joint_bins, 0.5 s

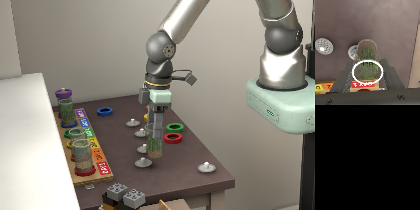R joints -37 33 -16 104 9 37 17, 534 215 114, 14 0 -99, 0 100 0, 46. Torso joints 480. Camera 842 1423 659, -24 -90 -36, -96 28 -5

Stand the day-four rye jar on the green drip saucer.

178 139 134 103 133 140 82 101 128
